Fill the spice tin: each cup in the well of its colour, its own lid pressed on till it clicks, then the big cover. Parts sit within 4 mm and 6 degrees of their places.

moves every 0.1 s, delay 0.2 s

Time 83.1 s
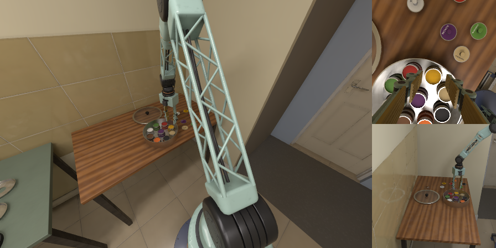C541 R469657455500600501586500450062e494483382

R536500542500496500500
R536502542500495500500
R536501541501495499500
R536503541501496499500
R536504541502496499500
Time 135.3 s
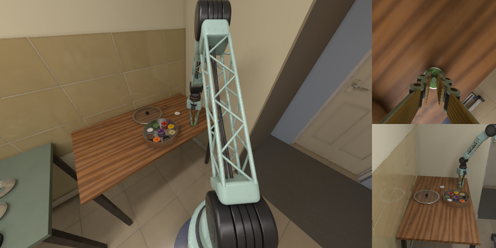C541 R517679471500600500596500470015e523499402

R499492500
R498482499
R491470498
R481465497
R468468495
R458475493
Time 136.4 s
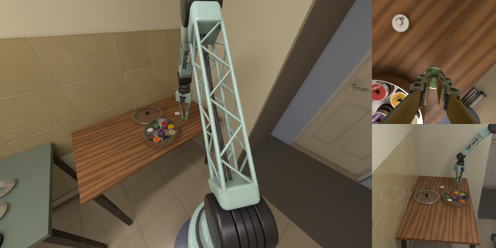C541 R491660467501600501595499470015e505487389

R447500492
R447501491
R447500491
R447500492
R447500492
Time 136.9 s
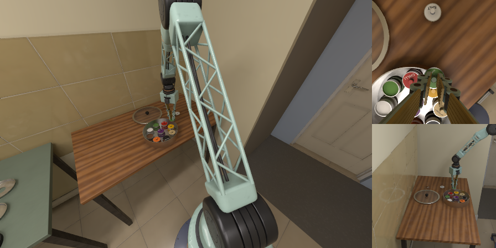C541 R463659462501600500595499470015e488489386

R449500492
R454500492
R465500495
R477501497
R489501498
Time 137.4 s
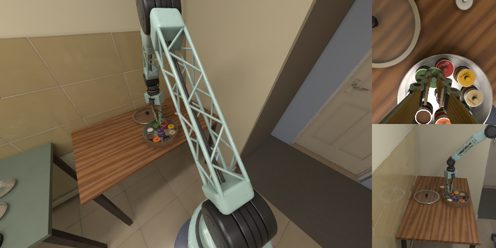C541 R439659458501600500595499470015e476492383

hold
R500499500
hold
R500501501
R501509501
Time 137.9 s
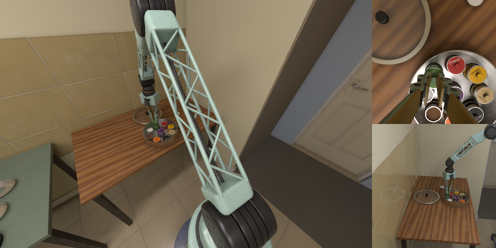C541 R432659457500600500596500470015e473493382

R500517500
R500521500
R500518500
R500514500
R500510500
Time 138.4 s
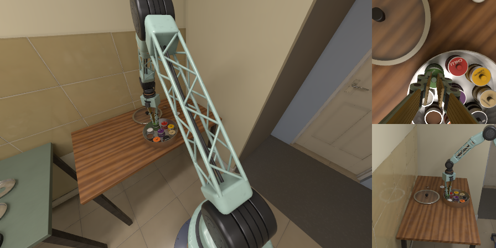C541 R432666458500600500596500470015e471498386

R500507500
R500508500
R500508500
hold
hold
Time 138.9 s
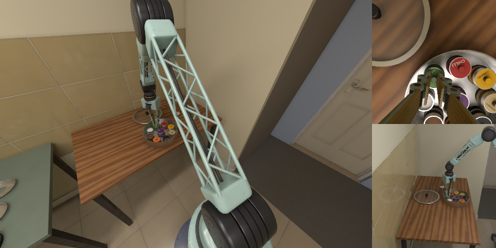C541 R432670458500600500596500470015e471499387

R500504500500500500517
R500501500
R500500500
hold
hold
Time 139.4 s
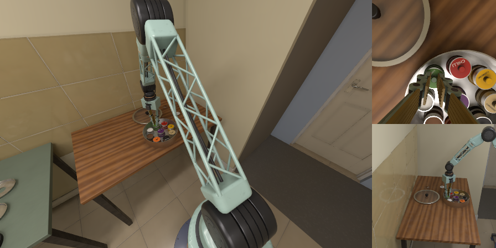C541 R432669458500600500596500470029e471499386

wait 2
R500493500
R501484502
R507477509
R515478519500500500512
R524484530
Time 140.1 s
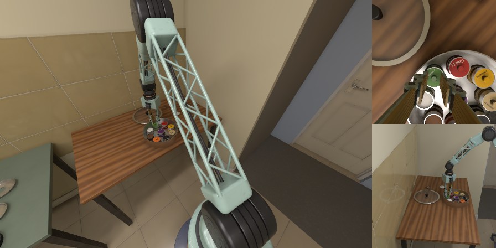C541 R433665458500600500596500470032e473496385

R529488537
R532493542
R533496542
R533499542
R533500542
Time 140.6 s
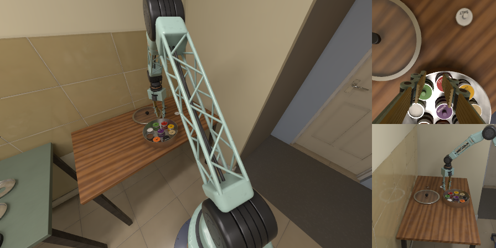C541 R446658476500600499596500470044e483500393

R533503543
R533504543
R532508541
R532511540
R528519536
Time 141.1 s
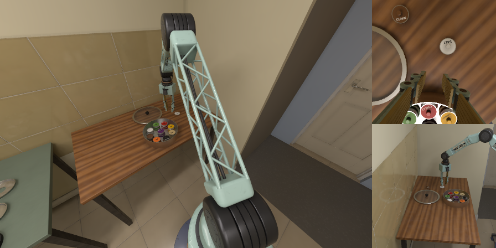C541 R464658498500600499596500470044e494512405

R524524530
R514525519
R507520509
R501511503
hold
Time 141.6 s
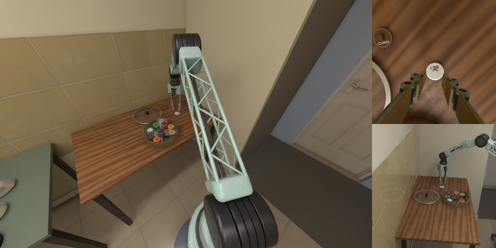C541 R475669513499600498596500470044e499526415

hold
hold
hold
R500510499
R500519499
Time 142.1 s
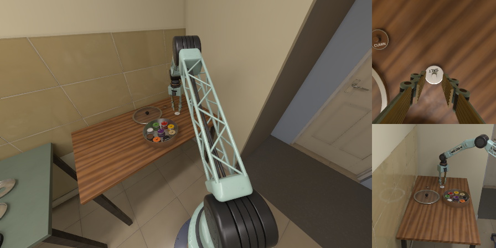C541 R476670513500600500596500470044e499525415

R500523499
R500518500
R500509500
hold
hold
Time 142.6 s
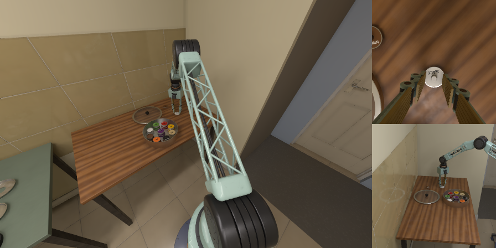C541 R476679513500600500596500470044e499530417

R500500500500500500460
R500501500500500500460
R500500500500500500460
R500500500500500500465
hold
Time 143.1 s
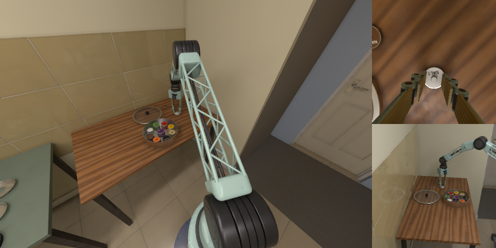C541 R476679513500600500596500470028e499530417

hold
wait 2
R499491500
R498482498
R494469491
R488464483
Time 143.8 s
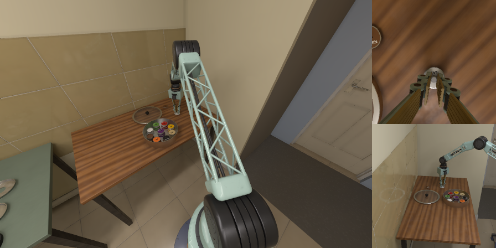C541 R475677513500600500596500470015e499528415

R479466473
R473474464
R469484459
R467489456
R466495456
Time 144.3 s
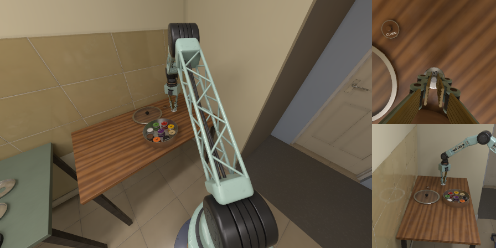C541 R468662502500600502595501470015e495513406

R466498456
R467499456
R467499456
R467500455
R466500456
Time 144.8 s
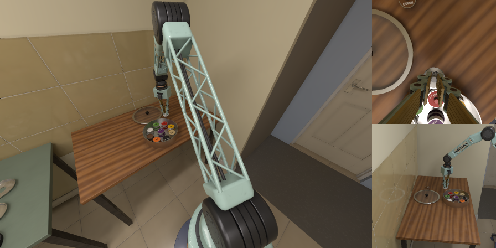C541 R448659477500600502595500470015e482498391

R466500456
R467500456
R468500458
R471501461
R477500470
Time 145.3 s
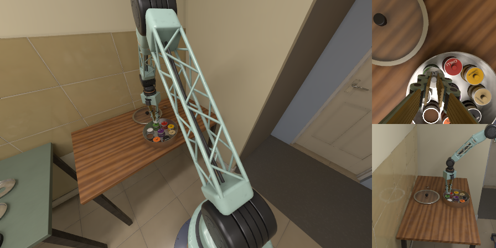C541 R431659453501600502595500470015e471490379

R485499480
R493500491
R498501497
hold
hold
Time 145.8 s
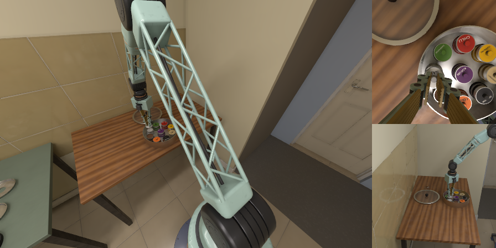C541 R422659442501600501596500470015e466488374

R500509501
R500517500
R499522500
R500518500
R500514501
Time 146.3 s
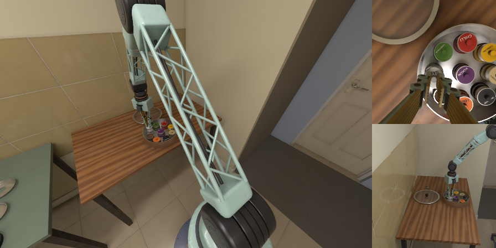C541 R423664441500600499596499470015e465492376

R500511500
R500507500
R500507500
R500507500
hold
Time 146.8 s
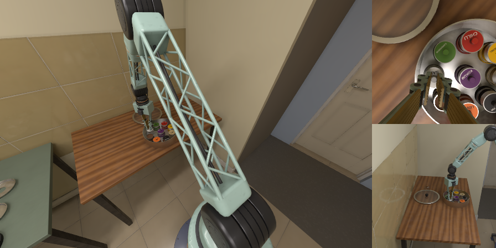C541 R422669442500600500596500470015e464494378

hold
hold
R500503500500500500517
R500501500
R500500500
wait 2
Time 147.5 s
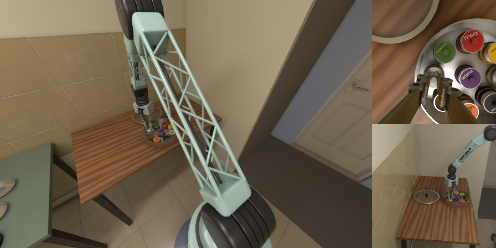C541 R422669442500600500596500470029e464494378

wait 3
R500492500
R500484502
R502477511500497500500
R504477524500495500512
R507481538499491500500
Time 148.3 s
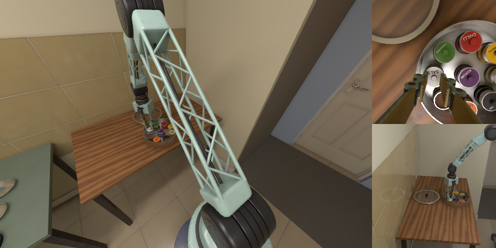C541 R422665443500600501596500471032e466492377

R509487547499488500500
R509494553500487500500
R509497554501487500500
R510498554501487500500
R510501554501486500500
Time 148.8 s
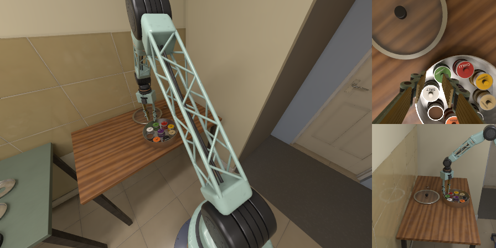C541 R426657462500600499599500487044e470496384

R509502554502486500500
R509501555502486500500
R509502554502486501500
R510502554502486501500
R510502555503486501500
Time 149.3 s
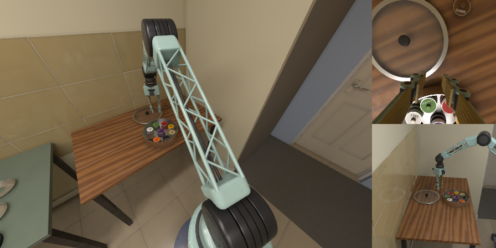C541 R431656493500600498599500515044e474517402

R509503555503486500500
R510504554506491501500
R509506553510497503500
R510508551513501504500
R509513551514502504500
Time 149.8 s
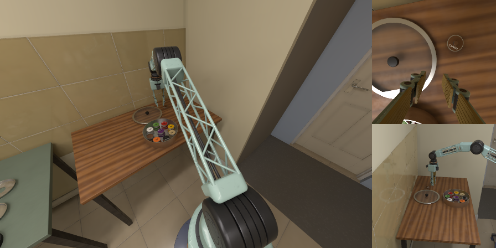C541 R436657520499600501593500536044e478540415

R508522546511502504500
R507526539509502503500
R504527526
R501521512504501501500
R500511504
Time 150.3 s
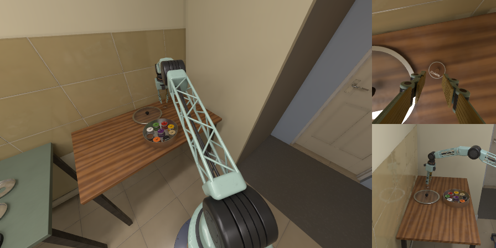C541 R440666543494599515594501533044e482557422

hold
R499500501
hold
hold
R499509500
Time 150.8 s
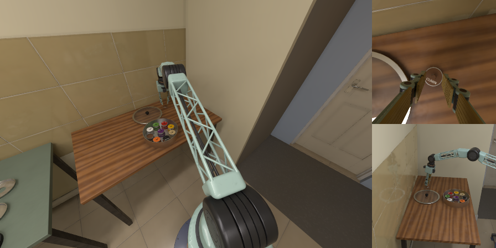C541 R440670545494598518595500533044e482557422

R499517500
R499522501
R500516501
R500509500
hold
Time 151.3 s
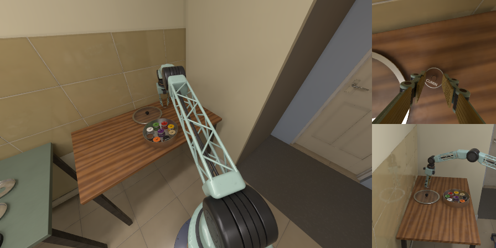C541 R440677545494598518595500533044e482561423

hold
R500500500500500500460
R500500500500500500460
R500500500500500500460
R500500500500500500461
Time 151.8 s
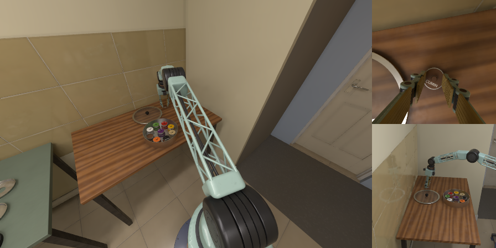C541 R440678545494598518595500533044e482561423

hold
hold
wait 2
R500492500
R500482498
R499469490
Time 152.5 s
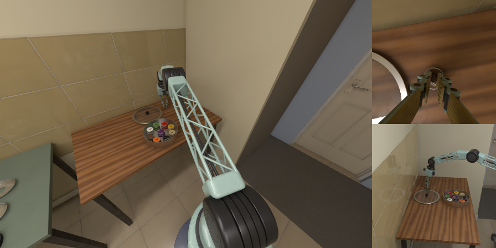C541 R440678545494598518595500533015e482560423

R497464480
R496466468500499499500
R496474459499498499500
R495483452498497499500
R495488447497497499500
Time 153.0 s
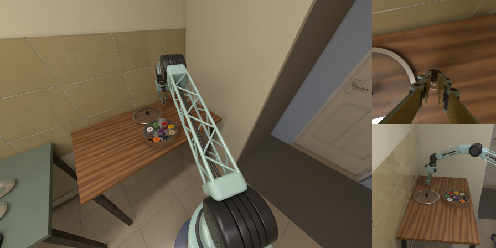C541 R439663535493598520594500534015e482534413

R494493446497497499500
R494497445497497499500
R494499445497497499500
R494500445497497500500
R493500446497497500500
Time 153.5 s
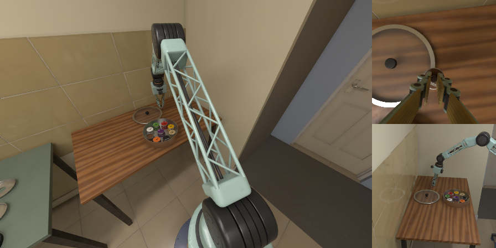C541 R436659507492598520592499538015e480508398

R494500446497497499500
R493500446497496499500
R494500446497496499500
R494501446497496499500
R493501446497496499500
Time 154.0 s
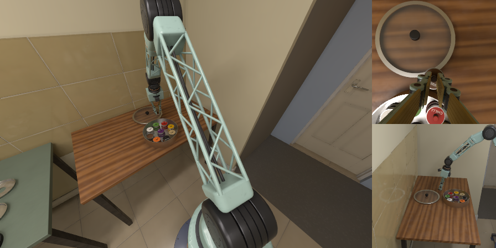C541 R433658479491598520590499544015e478493384

R494500446497496499500
R494500445497496500500
R494500446498495500500
R494501446498495500500
R494501448498495499500
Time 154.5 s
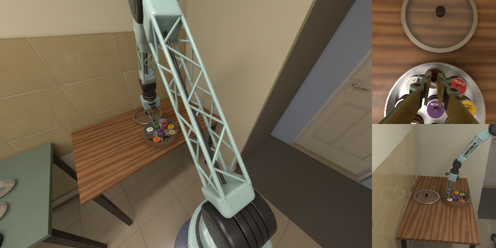C541 R430658452490598519587499549015e475483373

R494500451497495499500
R495501461497496499500
R496500473498497500500
R498501487
R499501496
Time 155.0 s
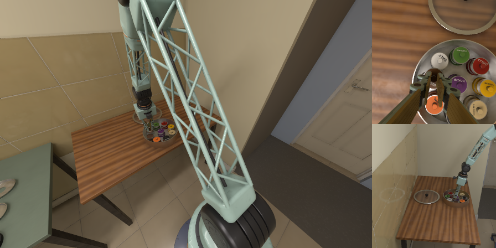C541 R427658425489598518582499557015e471474360

hold
hold
R500508500
R500517500
R499522501
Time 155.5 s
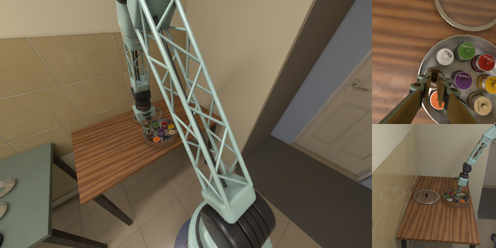C541 R427659423489598516582500558015e471475360

R499519500
R500514500
R500510500
R500507500
R500507500
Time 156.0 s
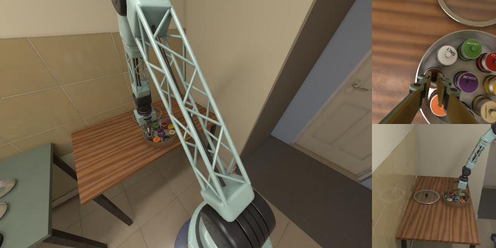C541 R427668423489598516582500558015e468481365

R500508500
hold
hold
R500503500499500499517
R500501500
